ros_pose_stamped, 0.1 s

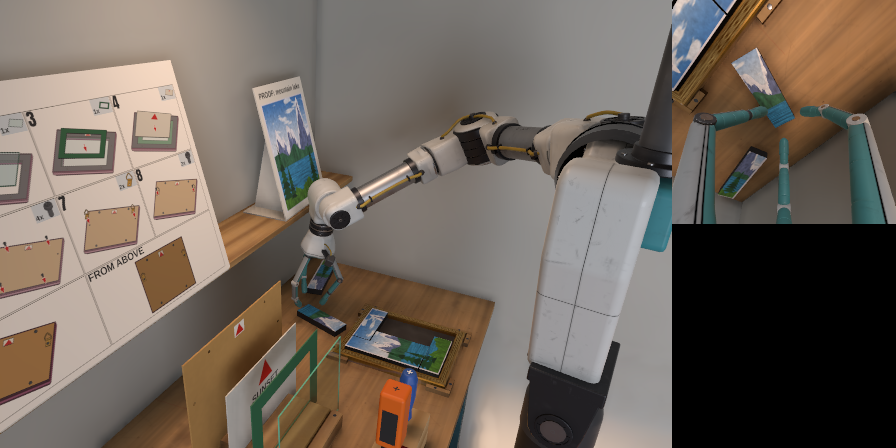R 645 -276 63, 16 1 -99, 90 42 15, 56, tips 0 -35 199, 30 17 199, -30 17 199. Base. Camera -25 639 775, 50 -77 -40, -83 -56 3
pose: {position: {x: 0.6453, y: -0.2758, z: 0.0625}, orientation: {x: 0.536, y: 0.840, z: 0.045, w: 0.066}}
gripper: {position: 0.0563}
thumb: {thumb_x: 0.0000, thumb_y: -0.0350, thumb_z: 0.1993}
index: {index_x: 0.0297, index_y: 0.0172, index_z: 0.1995}
middle: {middle_x: -0.0298, middle_y: 0.0172, middle_z: 0.1994}
base: {forward: 0.0000, left: 0.0000, turn_left: 0.000}

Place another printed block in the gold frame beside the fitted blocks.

pose: {position: {x: 0.6250, y: -0.2694, z: 0.0618}, orientation: {x: 0.308, y: 0.951, z: 0.015, w: 0.035}}
gripper: {position: 0.0747}
thumb: {thumb_x: 0.0000, thumb_y: -0.0435, thumb_z: 0.1993}
index: {index_x: 0.0380, index_y: 0.0222, index_z: 0.1994}
middle: {middle_x: -0.0379, middle_y: 0.0222, middle_z: 0.1994}
base: {forward: -0.0001, left: 0.0001, turn_left: 0.000}
